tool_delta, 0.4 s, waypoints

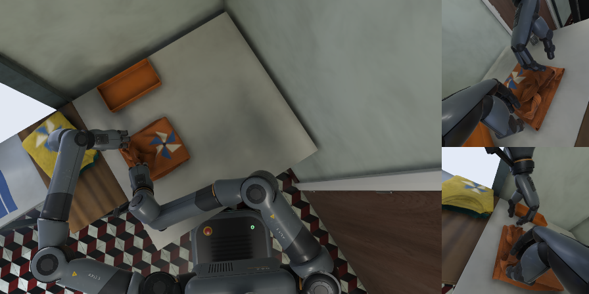R -296 1197 42, -11 99 -3, -24 0 97, 23, tips 17 27 124, 25 66 125, 6 67 125, -14 66 121. L -377 1192 166, -2 99 11, -99 0 -12, 22, tips 17 -28 124, 25 -66 125, 6 -66 125, -14 -66 121. Base. Camera 2049, 0 99 13, 100 0 0

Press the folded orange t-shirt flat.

R491503465500500500501t500500500i500500500m500500500r500500501 L495497468500501500499t500500500i500500500m500501500r500500500 B500500500
